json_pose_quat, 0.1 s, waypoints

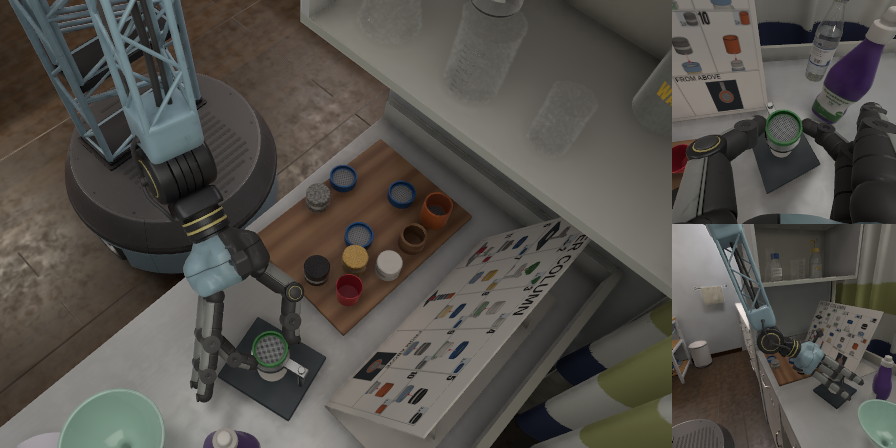R 769 -323 112, 80 -21 -57, -25 -97 1, 44, tips 0 -35 175, 30 106 172, 0 32 178, -30 106 172. Camera 968 -471 909, -28 39 -87, 74 67 6
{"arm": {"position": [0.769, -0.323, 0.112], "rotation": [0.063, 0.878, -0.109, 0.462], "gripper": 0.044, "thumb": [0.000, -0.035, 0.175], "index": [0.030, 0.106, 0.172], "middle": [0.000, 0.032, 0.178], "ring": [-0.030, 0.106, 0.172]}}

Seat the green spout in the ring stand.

{"arm": {"position": [0.768, -0.322, 0.109], "gripper": 0.030, "thumb": [0.000, -0.022, 0.172], "index": [0.030, 0.110, 0.169], "middle": [0.000, 0.012, 0.172], "ring": [-0.030, 0.110, 0.169]}}
